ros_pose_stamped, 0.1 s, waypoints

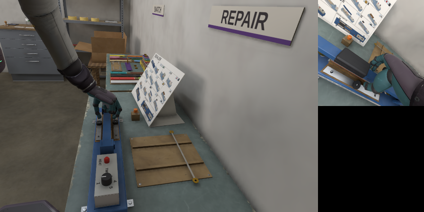R 482 70 111, 0 -1 -100, 100 -1 0, 41, tips 15 19 125, 24 75 125, 6 75 125, -10 40 66, -21 39 60. Base. Camera 497 -621 511, 25 86 -45, 97 -24 8
pose: {position: {x: 0.4824, y: 0.0699, z: 0.1112}, orientation: {x: 0.709, y: 0.705, z: -0.004, w: 0.001}}
gripper: {position: 0.0415}
thumb: {thumb_x: 0.0149, thumb_y: 0.0185, thumb_z: 0.1247}
index: {index_x: 0.0235, index_y: 0.0752, index_z: 0.1254}
middle: {middle_x: 0.0060, middle_y: 0.0747, middle_z: 0.1253}
ring: {ring_x: -0.0097, ring_y: 0.0405, ring_z: 0.0664}
little: {little_x: -0.0212, little_y: 0.0394, little_z: 0.0597}
base: {forward: 0.0000, left: 0.0000, turn_left: 0.000}

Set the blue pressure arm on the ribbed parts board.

pose: {position: {x: 0.4829, y: 0.0700, z: 0.1109}, orientation: {x: 0.709, y: 0.705, z: -0.004, w: 0.001}}
gripper: {position: 0.0352}
thumb: {thumb_x: 0.0149, thumb_y: 0.0245, thumb_z: 0.1247}
index: {index_x: 0.0235, index_y: 0.0702, index_z: 0.1254}
middle: {middle_x: 0.0060, middle_y: 0.0697, middle_z: 0.1252}
ring: {ring_x: -0.0098, ring_y: 0.0409, ring_z: 0.0660}
little: {little_x: -0.0206, little_y: 0.0393, little_z: 0.0593}
base: {forward: 0.0000, left: 0.0007, turn_left: 0.000}
